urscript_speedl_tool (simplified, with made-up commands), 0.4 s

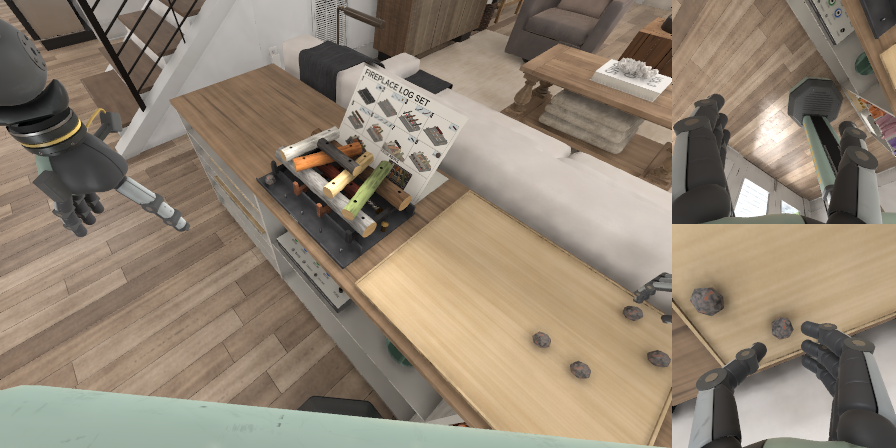R 748 651 254, -8 98 16, -43 -18 89, 40, tips 0 -30 145, 23 28 147, 0 28 146, -23 28 146. L -315 351 275, 0 100 0, 100 0 -8, 126, tips 0 76 145, 23 -74 147, 0 -74 147, -23 -74 147. Base. Camera 733, 0 80 61, 100 0 0

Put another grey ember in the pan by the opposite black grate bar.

right: speedl(in_tool([0.006, -0.006, 0.073, 0.02, 0.01, 0.00]), a=5)
right: rq_move(173)
right: set_thumb([0.000, 0.000, 0.000])
right: set_index([0.000, 0.000, 0.000])
right: set_middle([0.000, 0.000, 0.000])
right: set_ring([0.000, 0.000, 0.000])
left: speedl(in_tool([-0.001, 0.000, 0.000, 0.00, 0.00, 0.00]), a=5)
left: rq_move(0)
left: set_thumb([0.000, 0.000, 0.000])
left: set_index([0.000, 0.000, 0.000])
left: set_middle([0.000, 0.000, 0.000])
left: set_ring([0.000, 0.000, 0.000])
set_base([0.000, 0.000, 0.000])
